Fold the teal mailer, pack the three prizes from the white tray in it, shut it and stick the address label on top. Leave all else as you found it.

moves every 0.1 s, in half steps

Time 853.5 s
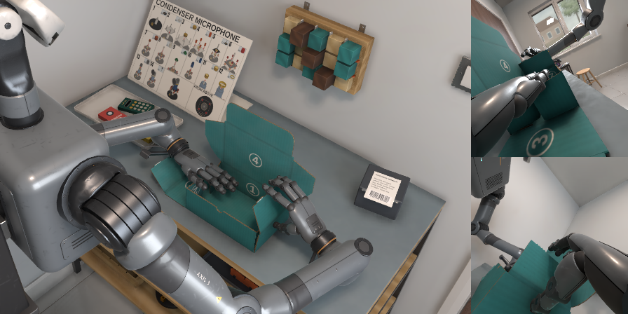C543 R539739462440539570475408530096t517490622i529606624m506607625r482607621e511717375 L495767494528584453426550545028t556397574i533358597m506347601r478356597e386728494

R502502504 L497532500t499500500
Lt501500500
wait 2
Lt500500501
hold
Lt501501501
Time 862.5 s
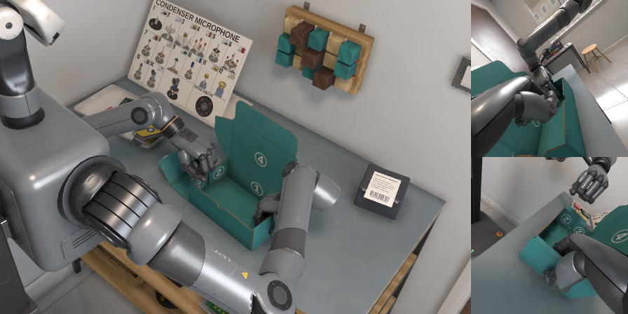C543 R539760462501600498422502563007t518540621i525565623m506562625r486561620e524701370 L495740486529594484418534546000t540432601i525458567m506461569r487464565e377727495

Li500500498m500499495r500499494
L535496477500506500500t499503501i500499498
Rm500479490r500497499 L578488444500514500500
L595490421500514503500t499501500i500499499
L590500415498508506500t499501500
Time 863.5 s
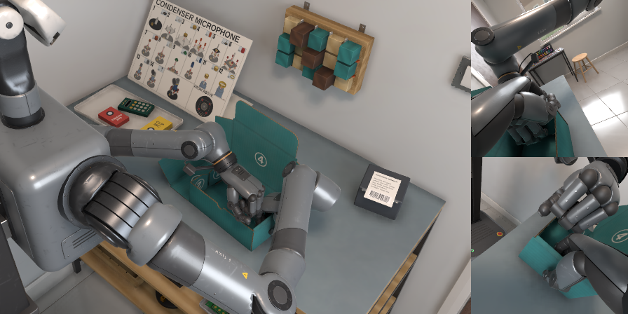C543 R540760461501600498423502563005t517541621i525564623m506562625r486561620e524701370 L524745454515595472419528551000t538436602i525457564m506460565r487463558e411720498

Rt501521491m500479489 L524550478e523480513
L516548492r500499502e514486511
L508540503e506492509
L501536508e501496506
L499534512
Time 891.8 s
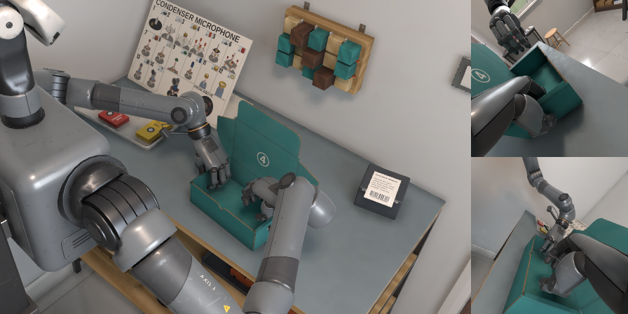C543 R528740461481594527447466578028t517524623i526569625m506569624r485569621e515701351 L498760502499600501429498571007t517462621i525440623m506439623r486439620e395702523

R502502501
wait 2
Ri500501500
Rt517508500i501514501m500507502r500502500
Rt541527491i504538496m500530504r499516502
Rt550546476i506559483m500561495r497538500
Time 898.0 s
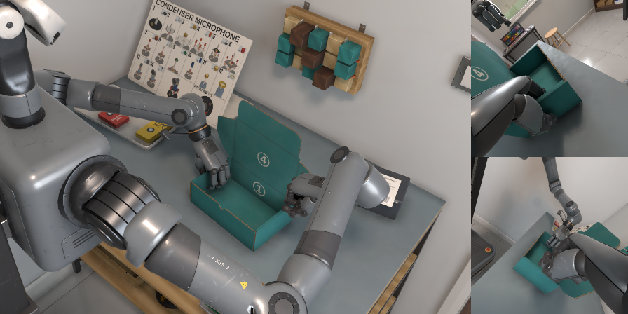C543 R552727448488599511424484563000t538563602i525542564m506540565r487538559e526690359 L499761502499600501429499570004t516462621i525442623m506441623r486441620e395702522

R590474471488476486500
R555482484492486491500 L499506502
R518496496495494496500
hold
R500502500
Ri500499501
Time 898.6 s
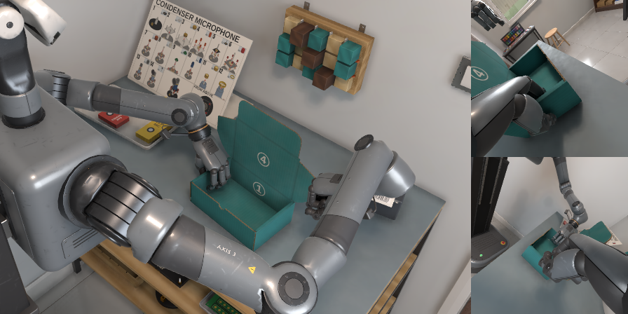C543 R562724444493600505418491556000t538563602i525542564m506540565r487538559e530686366 L499761502499600501429499570004t516462621i525442623m506441623r486441620e395702522

Rt499494507i499494515m500499506r500499501
Rt498474518i499503542m500502527r501495514
Rt486447523i501534559m500530554r500513548
Rt484441513i505564547m500554552r497544560
Rt486450501i505555522m500563532r495570545
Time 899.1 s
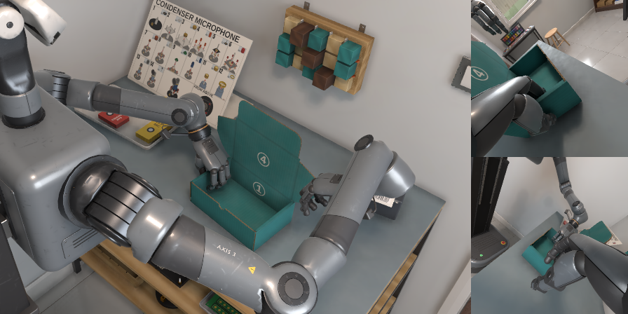C543 R562724444493600505418491556054t525508626i527583627m506575622r486559616e530686366 L499761502499600501429499570004t516462621i525442623m506441623r486441620e395702522

Rt489470495i503534500r496554517
Ri501514497m500521500
Rr499513498
hold
hold
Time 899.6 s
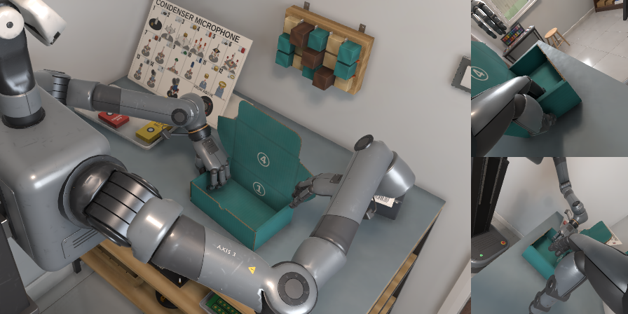C543 R562724444493600505418491556096t517487622i529605624m506607625r482606622e530686366 L499761502499600501429499570004t516462621i525442623m506441623r486441620e395702522

Ri500501500r500502499
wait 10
L499504502t505474488i499515493r500503499
L499502502t502488496i499507498m500503499r500502500
L499498502t500501500i500499500m500499500r500499500
L499488502
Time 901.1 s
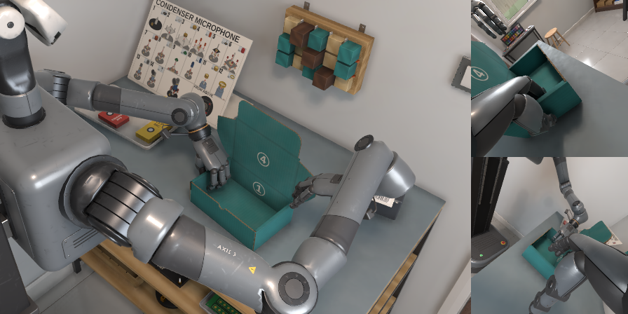C543 R562724444493600505418491556096t517487622i529605624m506607625r482607621e530686366 L498761502498600501429498570007t516464622i525441624m506440623r486440620e395702522

L499448502t500501500i500498500m500498500r500498500
L498406503t500501500i500498500m500498500r500497500
L481396515500498500500t500503500i500496500m500496500r500496500
L459412534498494499500t501513501i501490501m500490501r499490500e454460528
L431442561498492499500t501519501i501484501m500485501r499486500e425462523
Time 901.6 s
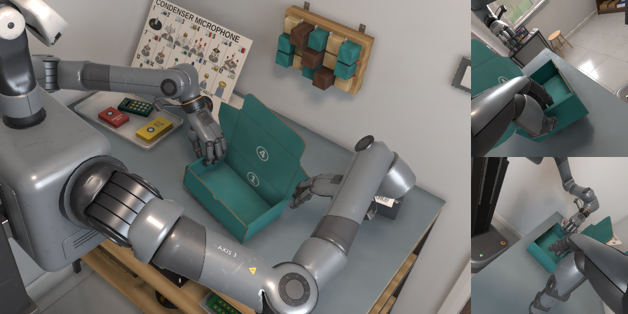C543 R562724444492600505418491556096t517487622i529605624m506607625r482607621e530686366 L493739508500600501427499568022t516471623i525433624m506433624r486432620e390695528

L407472583498492499500t501521501i502481501m500483501r499487501
L393492594498494499500t500520501i502481501m500481501r498482501
L394500600499494502500t500515500i501487500r499486500
L408506601500494503500t500509500m500492500
R500500500 L421512603500494500500
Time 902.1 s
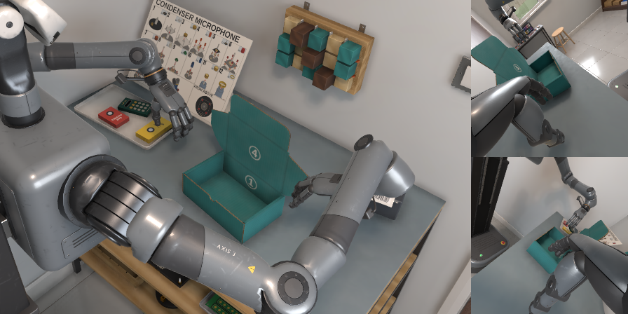C543 R562724445493600505418491556096t517487622i529605624m506607625r482607621e530686366 L467738534500600500423500564068t517495623i527411625m506411625r484412621e365687529

R501500498 L435522606500494500500
L441532611500494503500r500499500
R500500500 L448542614500494503500
L460544608500494500500e524506505
R500500503 L476528567
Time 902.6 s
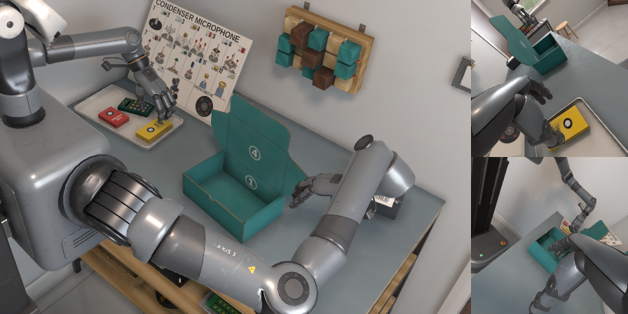C543 R562724444493600505418491556096t517487622i529605624m506607625r482607621e530686366 L453747563500600499419501559069t516496623i527411625m506411625r484411621e364686528

L490510523502498501500
L500500500
hold
hold
hold
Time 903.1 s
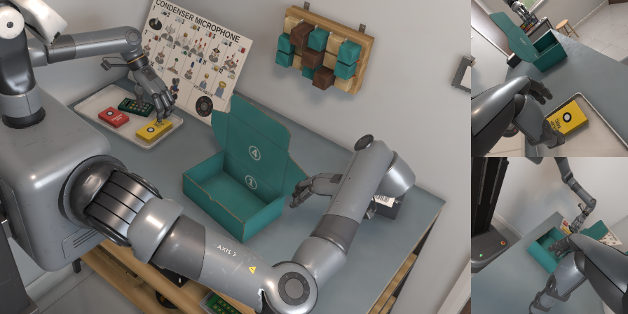C543 R562724445493600505418491556096t517487622i529605624m506607625r482607621e530686366 L453748563500600500419500559069t517496623i527411625m506411625r484410621e365686529

hold
hold
hold
hold
hold
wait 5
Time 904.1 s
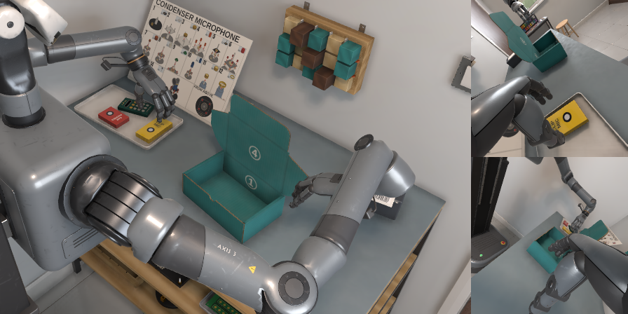C543 R562724445493600505418491556096t517487622i529605624m506607625r482607621e530686366 L453748563500600500419500559069t517496623i527411625m506411625r484410621e365686529

hold
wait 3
L503518500
L506536499
L507544498
L503542500
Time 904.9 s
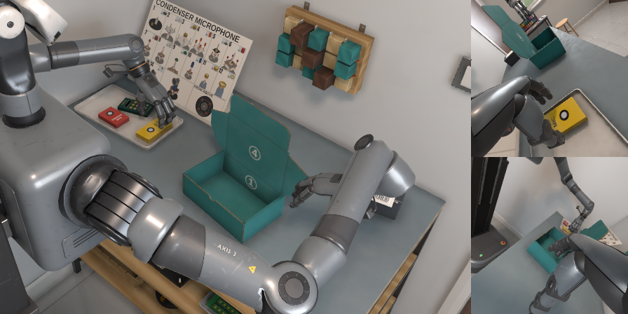C543 R562724445493600505418491556096t517487622i529605624m506607625r482607621e530686366 L454755563500600500419500559069t517496623i527411625m506411625r484410621e367689528

L501542498500502500500
L500536500
L500522500
hold
hold
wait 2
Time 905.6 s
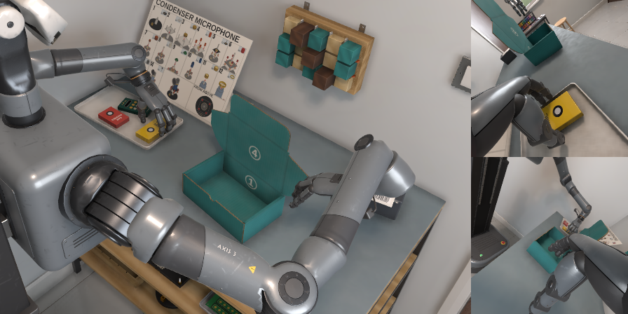C543 R562724445493600505418491556096t517487622i529605624m506607625r482607621e530686366 L454761563500600500420500560069t517496623i527411625m506411625r484410621e369692527

hold
L498500499
hold
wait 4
L495502504t500498500m500501500r500502500
L488506509t500494500i500504500m500505500r500505500
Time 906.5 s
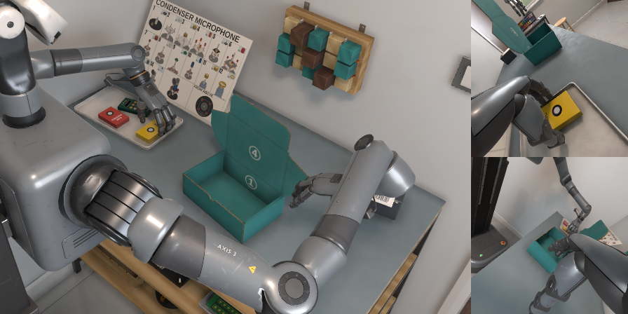C543 R562724445493600505418491556096t517487622i529605624m506607625r482607621e530686366 L453762563500600500420500560068t517495623i527411625m506411625r484411621e369692527

L486510509
L486510509t500494500i500504500m500501500r500505500
L491506506t500495500i500504500m500498500r500505500
Lt500496500i500505500r500505500
Lt500496500r500505500
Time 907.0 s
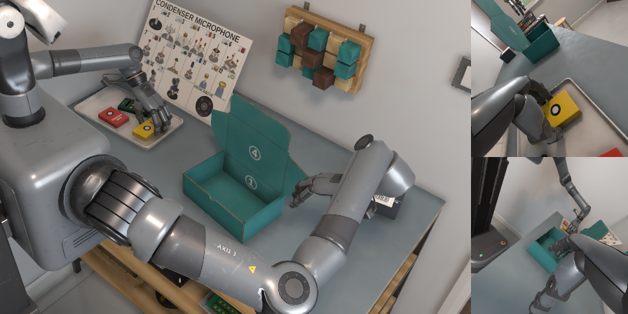C543 R562724445493600505418491556096t517487622i529605624m506607625r482607621e530686366 L451763565500600500420500560057t517488623i527417625m506412625r484419621e368693527

L500492500t500501500i500501500r500505500
L502450501t500497500i500501500m500502500r500501500
L502410501t501492500i500503500m500503500e477462510
L498428499t501489499i500505499r500501500e481466508
L500472497t501490499i500506499m500504499
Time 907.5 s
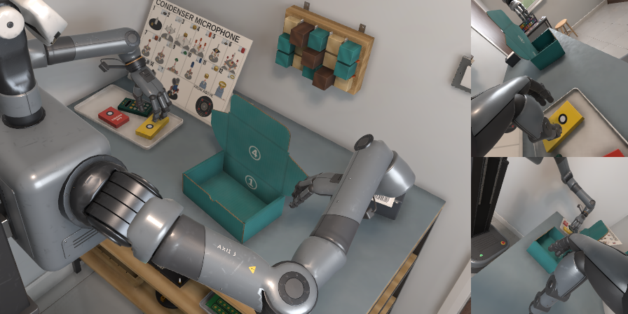C543 R562724444493600505418491556096t517487622i529605624m506607625r482607621e530686366 L451750565500600500420500559046t518481623i526421624m506415625r485421621e365687528

Lt500492499i500506500m500505500
Lt499500501i500503501r500504500
Lt499500501i500504501m500505501r500505500
Lt499500501i500505500m500505500r500505500
Lt500497500i499506500m500505500r500505500
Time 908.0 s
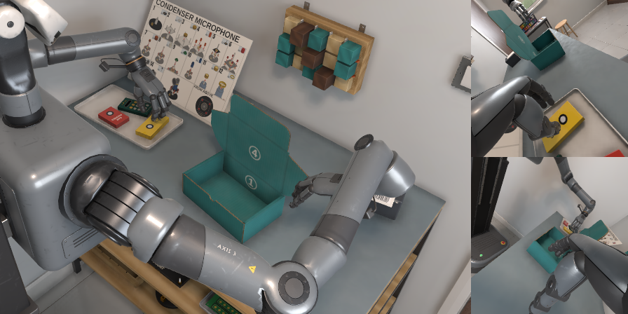C543 R562724445493600505418491556096t517487622i529605624m506607625r482607621e530686366 L451750565500600500420500559036t517477624i526428625m506422625r485426621e365687528

Lt500496500i499506500m500506500r500505500
Lt500496500i499506500m500505500r500505500
Lt500497500i499506500m500505500r500505500
Lt500496500i499506500m500506500r500505500
Li499506500m500505500r500505500
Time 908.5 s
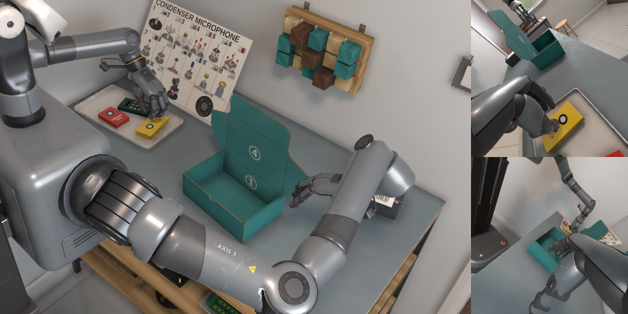C543 R562724445493600505418491556096t517487622i529605624m506607625r482607621e530686366 L451750565500600500420500560022t517472624i525437625m506431625r486434621e365687528

Lt500496500i499506500m500505500r500505500
Lt500496500i499506500m500506500r500505500
Lt500496500i499507500m500505500r500505500
Lt500496500i499507500m500506500r500505500
Lt500495500m500506500r500505500
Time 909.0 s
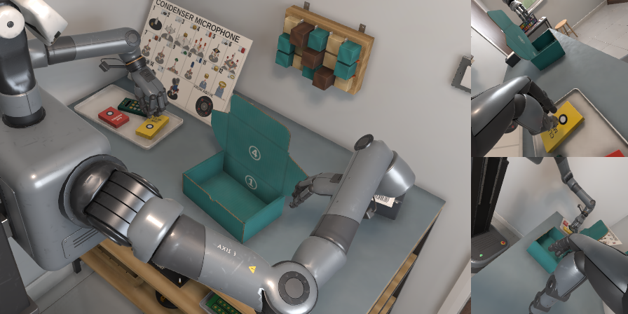C543 R562724445493600505418491556096t517487622i529605624m506607625r482607621e530686366 L451750565500600500420500560007t517466624i524447626m506439625r486441621e365687528

Lt500495500i500503499m500506500r500505500
Lt500495500m500506500r500505500
Lt500495500m500506500r500505500
Lt500494500m500506500
Lt500494498i500500499m500501499
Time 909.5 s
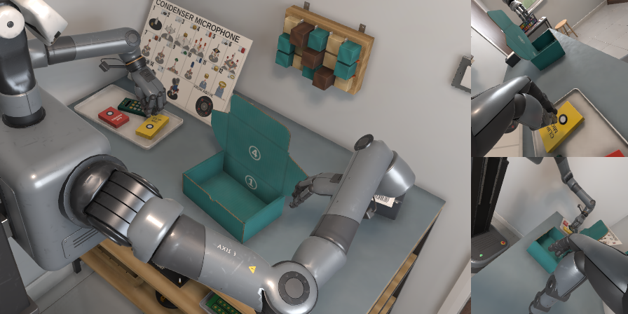C543 R562724445493600505418491556096t517487622i529605624m506607625r482607621e530686366 L451750565500600500420500560000t516462625i524451625m506448625r487448621e365687528

Lt500496499i500499500m500500499
Li500499500m500500499
Lt501494499i500500499m500501500
Lt501494498
Lt501495498
Lt501496499i500499500
hold
Lt501495499i500500499
Lt501496499i500499500
hold
Lt501497499i500498500
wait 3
Lt501496499i500499500
hold
hold
Li500498500
Li500498500
L500500500500498500500t500502500i501492502m500494502r499494501
L500500503500494500500t500520501i502477503m500481502r498480502
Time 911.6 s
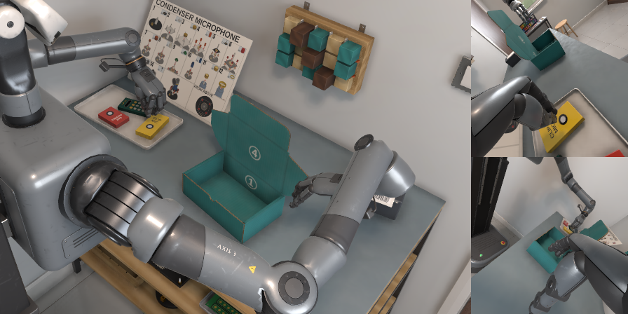C543 R562724445493600505418491556096t517487622i529605624m506607625r482607621e530686366 L451750565500600500419500559000t516462624i524450625m506447625r487448621e365687528

L500500503500492500500t500533501i504459502m500464501r497469501
L500500503500494500500t500535499i504462499m500471499r497469500
L500500503500494500500m500482499
L500502503500494500500t501511498m500490498r499488498
L500502503500494500500r499494499
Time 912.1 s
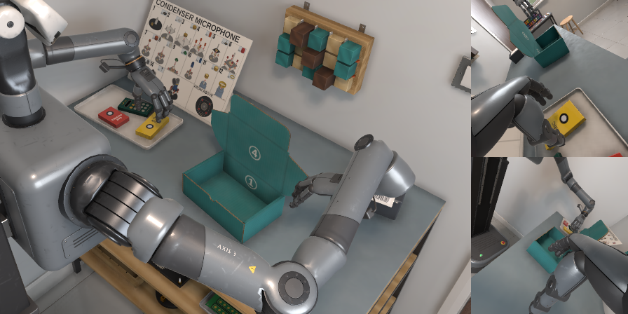C543 R562724445493600505418491556096t517487622i529605624m506607625r482607621e530686366 L451750566500600500416500554072t516499624i528409625m506412625r484411622e364687528

L502502501500494500500t501500500
L502502501500494500500m500498500
L502504501500494500500
L500504503501496498500
L500504503501496498500
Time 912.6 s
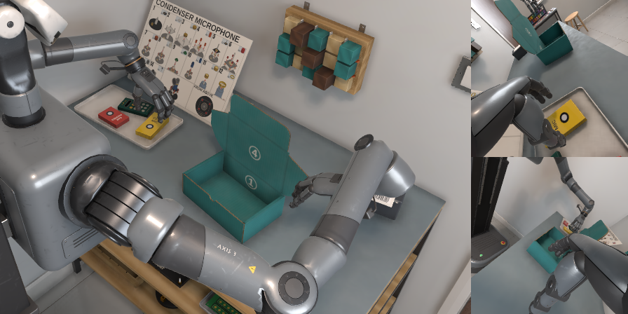C543 R562724445493600505418491556096t517487622i529605624m506607625r482607621e530686366 L452751566500600500413500550075t517499624i528408625m506407624r483408621e363687528

L500504503500496500500
L500504500500496500500
L500504500500496500500
L502506501
L502506501500498500500
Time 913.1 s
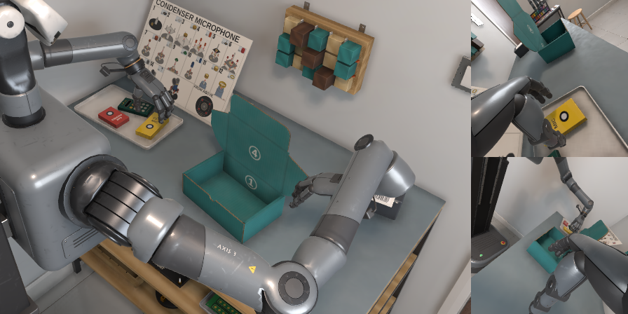C543 R562724445493600505418491556096t517487622i529605624m506607625r482607621e530686366 L452752567500600500412500547075t517499624i528408625m506407624r483408621e363688527

L500506500500498500500
L499508502500498500500
L499508502500498500500
L500508500500498500500
L500510500
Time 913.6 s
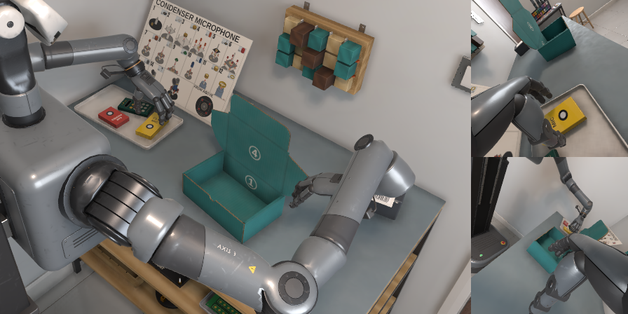C543 R562724445493600505418491556096t517487622i529605624m506607625r482607621e530686366 L452754567500600500411500545075t517499624i528408625m506407624r483408621e363689527

L500512500
L500512500
L500524500
L500540500
L500536500
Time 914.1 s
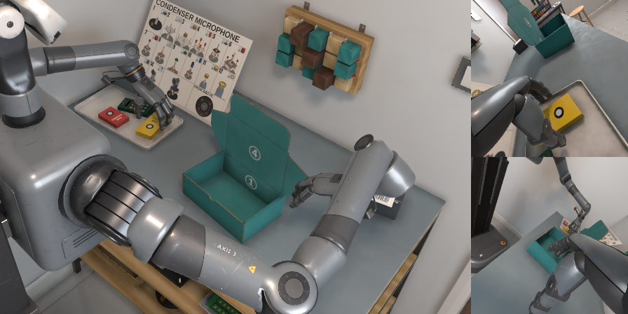C543 R562724445493600505418491556096t517487622i529605624m506607625r482607621e530686366 L452760567500600500411500545075t517499624i528408625m506407624r483408621e365691526

hold
L498502499
hold
hold
hold
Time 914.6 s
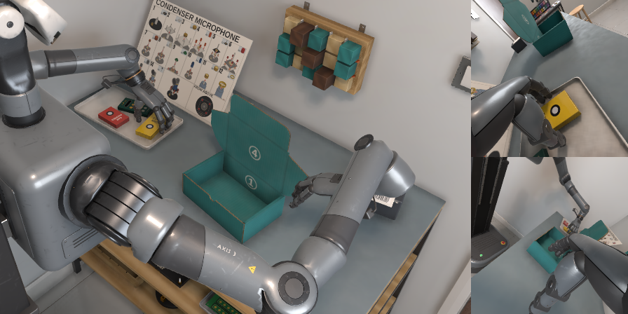C543 R562724445493600505418491556096t517487622i529605624m506607625r482607621e530686366 L452763567500600500411500545075t517499624i528408625m506407624r483408621e365692526

L502500501500498500500
hold
hold
L498502499t500497500i500503500m500504500r500503500
L500504500t500496500i500504500m500505500r500504500
L500504500t500496500m500505500
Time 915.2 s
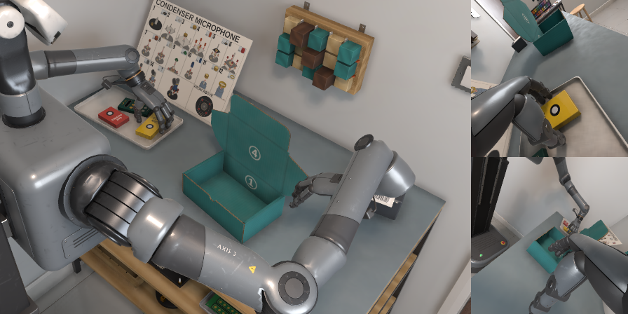C543 R562724445493600505418491556096t517487622i529605624m506607625r482607621e530686366 L452763567500600500410500544070t517497624i528410625m506410624r484410621e365693526

Lt500496500i500504500m500505500r500504500
Lt500496500i500504500m500505500r500504500
Lt500496500i500504500m500505500r500504500
Lt500496500i500504500m500505500r500504500
Lt500496500i500504500m500505500r500505500
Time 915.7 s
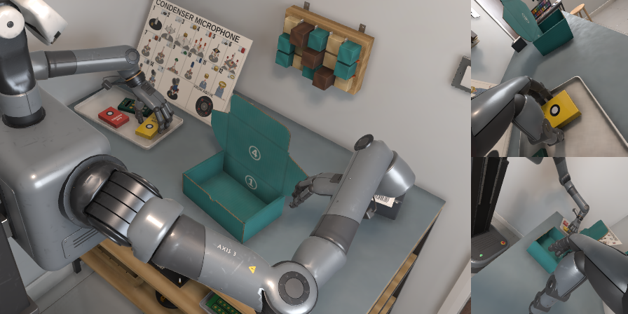C543 R562724445493600505418491556096t517487622i529605624m506607625r482607621e530686366 L452763567500600500410500544059t517491624i527415625m506417625r484416621e365693526

Lt500496500i500504500m500505500r500505500
Lt500496500i500504500m500505500r500505500
Lt500501500i500505500m500499500r500505500
Li500505500m500499500r500505500
Lt500498500i500501500m500501500r500501499
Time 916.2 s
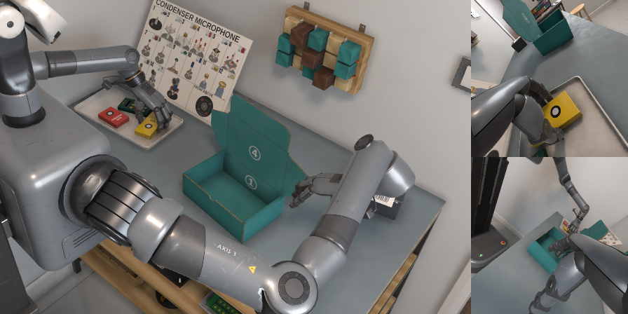C543 R562724445493600505418491556096t517487622i529605624m506607625r482607621e530686366 L452763567500600500410500544055t517491624i526421625m506420625r485422622e365693526

L500498500t500491499i500502499m500504499r500501499
L500484500t500485499i500504499m500505499r500501499
L500464500t500485499i500506499r500501500
L500442500t500485499i499508500m500505500
L501430498i499508499m500506499
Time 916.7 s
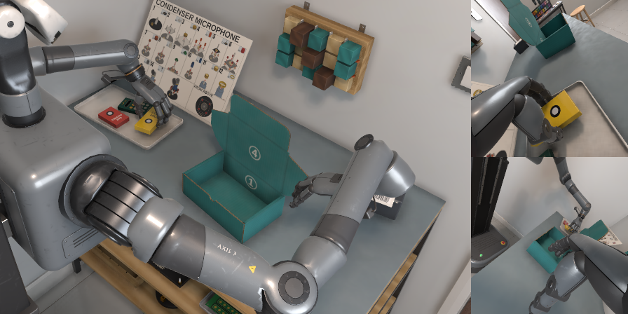C543 R562724445493600505418491556096t517487622i529605624m506607625r482607621e530686366 L452756567500600500410500544051t517488624i526421625m506421625r485421621e363690527

L500450500r500502500
L498482499
hold
hold
hold
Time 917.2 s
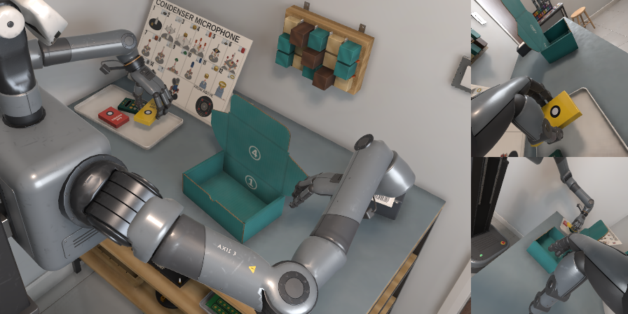C543 R562724445493600505418491556096t517487622i529605624m506607625r482607621e530686366 L452750567500600500410500544051t517489624i526422624m506422625r485422621e362687527

hold
hold
hold
hold
L500500500
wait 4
Lt502486498m500505499
hold
hold
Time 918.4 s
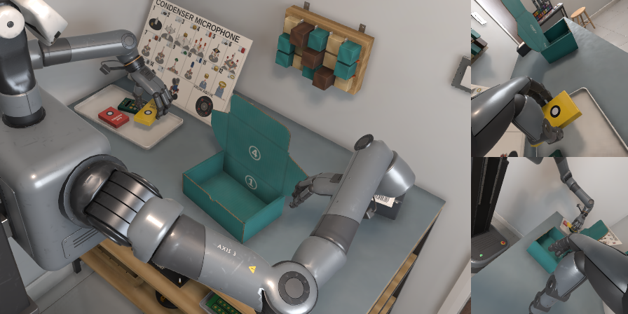C543 R562724445493600505418491556096t517487622i529605624m506607625r482607621e530686366 L452750567500600500410500544051t517489623i526422624m506422625r485422621e362687527

L520476450500508500500e489484502
L541454400500516500500
L551448380502518501500
L555456381500518500500
L565470391498518499500
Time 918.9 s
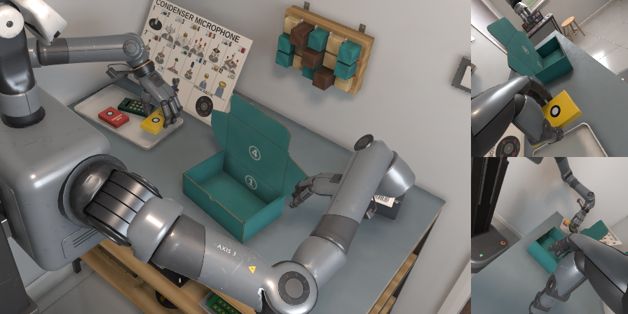C543 R562724444493600505418491556096t517487622i529605624m506607625r482607621e530686366 L462740544500600501416500555051t518489623i526421624m506422625r485422621e361685528

L573484397498516499500
L582492399500516500500
L589496399500516500500
L593496400498516499500e589522505
L597498403498514499500
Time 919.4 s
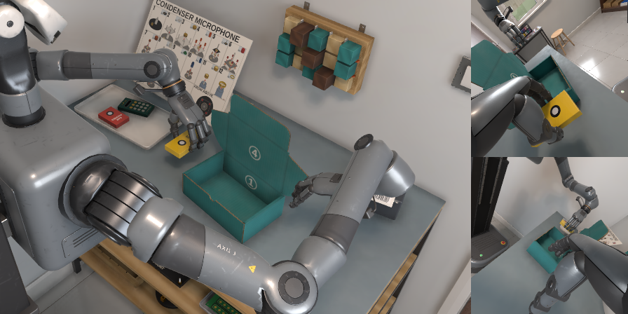C543 R562724445493600505418491556096t517487622i529605624m506607625r482607621e530686366 L484738516500600500426500567051t518489623i526421624m506422625r485422621e379691529

L595500411500510500500
L597500413500508500500
L602504412
L604510413500504497500
L595514421
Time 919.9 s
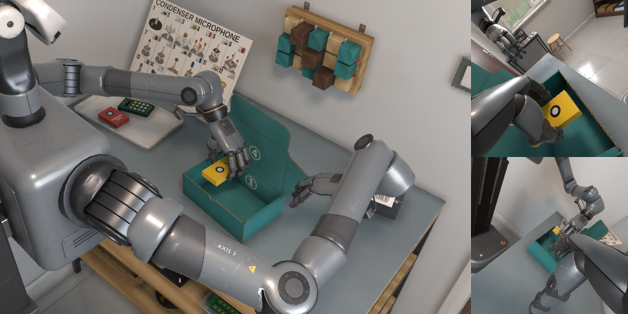C543 R562724445493600505418491556096t517487622i529605624m506607625r482607621e530686366 L511739492499600500431499572051t518489623i526421624m506422625r485422621e408695523

L576520440
L545538467
L518558489498500499500
L503578500
L499588502
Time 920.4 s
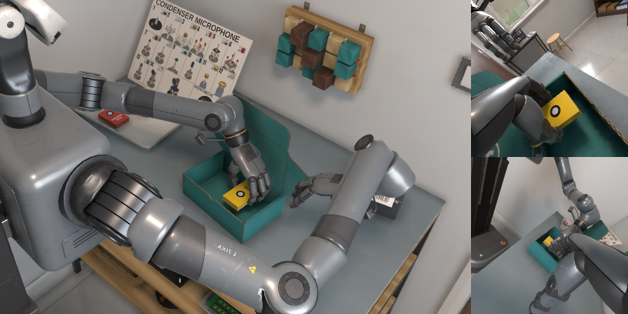C543 R562724445493600505418491556096t517487622i529605624m506607625r482607621e530686366 L522751483499600500432500573051t518489623i526421624m506422625r485422621e419699515

L499576502t500486499
L500552500
L499524502
L499506502
hold
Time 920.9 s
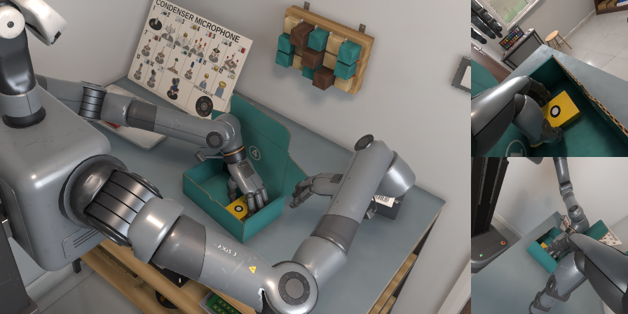C543 R562724445493600505418491556096t517487622i529605624m506607625r482607621e530686366 L522763483500600500431500573051t517489623i526422624m506422625r485422621e419703512

hold
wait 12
Lt501492500i500504500m500503500r500501500
L500498500t500499500i500501500m500501500r500501500
L500496500t500501500i500499500m500499500r500499500
Lt500501500i500498500m500498500r500498500
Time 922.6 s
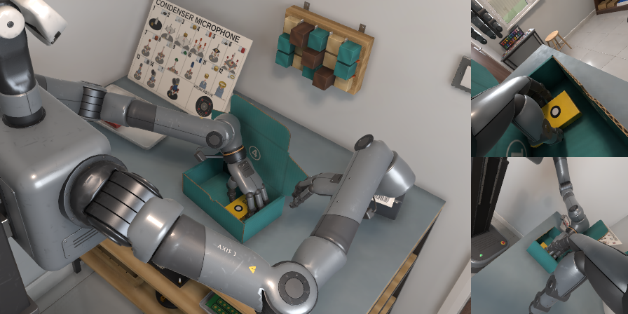C543 R562724445493600505418491556096t517487622i529605624m506607625r482607621e530686366 L522763483500600500431500573054t517491623i527420625m506421625r485421621e419703512

Lt500501500i500498500m500497500r500497500
L500488500t500502500i500497500m500497500r500497500
L500440500t500507500i501492500m500491500r499491500e496476522
L499394502t500506500i501492500r499491500
L492396507t500503500
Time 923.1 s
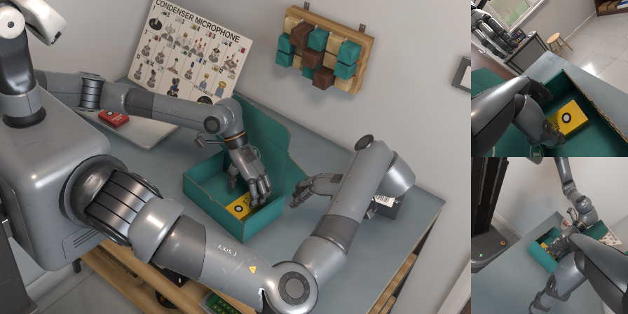C543 R562724445493600505418491556096t517487622i529605624m506607625r482607621e530686366 L522748483500600500431500573069t517497623i527412625m506412625r484412621e419699516

L479428514
L445452543500498500500
L409466577
L383480597500496500500
L379488604499492502500
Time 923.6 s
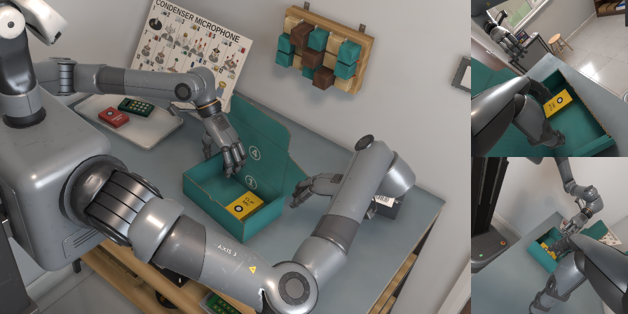C543 R562724445493600505418491556096t517487622i529605624m506607625r482607621e530686366 L502737501501600500429501571069t517497623i527411625m506411625r484410621e400695526

L381496603500476503500e368478525
L391500600500458503500
L393502602500438503500
L392502606499422502500
L393500607500410500500
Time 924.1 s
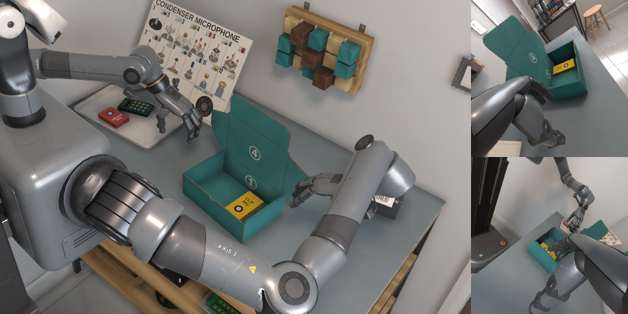C543 R562724445492600505418491556096t517487622i529605624m506607625r482607621e530686366 L472737529500600500403500524069t517497623i527411625m506411625r484410621e363688527

L399500607502408501500
L409502604502412501500
L417504605502418501500
L425512612500422500500
L432520616500424500500
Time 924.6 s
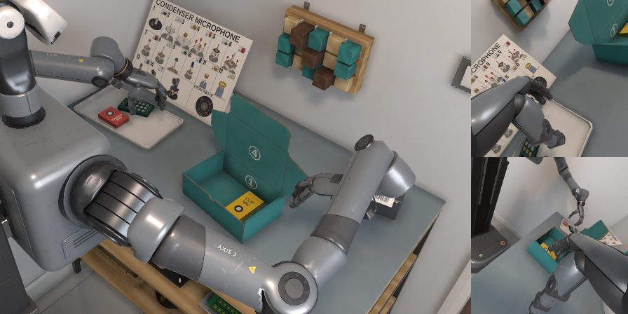C543 R562724444493600505418491556096t517487622i529605624m506607625r482607621e530686366 L449738558501600500414500449069t517497623i527411625m506411625r484410621e342680519

L436528620502422501500
L441534621502422501500
L450538622502422501500
L458538614502426501500
L478526569500454500500
